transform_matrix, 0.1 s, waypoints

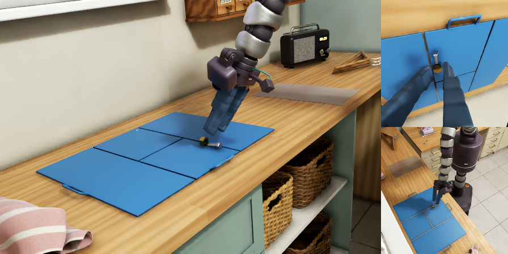R 639 -151 59, 47 -10 -88, 60 76 24, 27. Camera 731 822 418, -4 -94 -34, -99 7 -10
matrix: -0.645 0.603 0.469 0.639 0.641 0.761 -0.096 -0.151 -0.415 0.239 -0.878 0.059; gripper: 0.027

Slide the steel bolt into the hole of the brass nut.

matrix: -0.712 0.638 0.293 0.626 0.692 0.709 0.136 -0.138 -0.121 0.300 -0.946 0.059
